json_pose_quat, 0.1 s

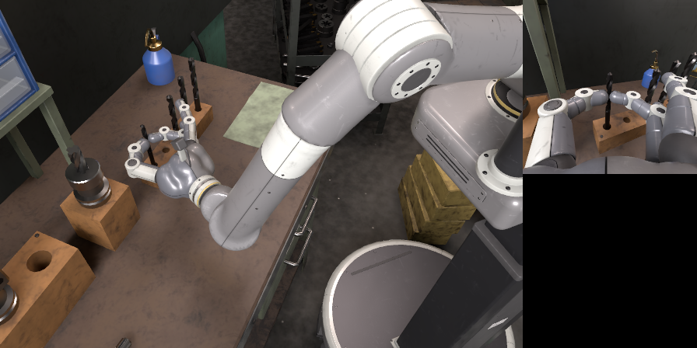R 346 648 987, 93 38 0, 38 -93 0, 1, tips 0 -15 158, 30 95 176, 0 10 161, -30 95 176. Camera -320 661 1614, 60 -24 -76, -37 -93 0
{"arm": {"position": [0.346, 0.648, 0.987], "rotation": [0.135, -0.694, -0.137, -0.694], "gripper": 0.001, "thumb": [0.000, -0.015, 0.158], "index": [0.030, 0.095, 0.176], "middle": [0.000, 0.010, 0.161], "ring": [-0.030, 0.095, 0.176]}}

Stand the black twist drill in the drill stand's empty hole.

{"arm": {"position": [0.345, 0.648, 0.971], "rotation": [0.133, -0.696, -0.139, -0.692], "gripper": 0.000, "thumb": [0.000, -0.006, 0.153], "middle": [0.000, -0.003, 0.153]}}
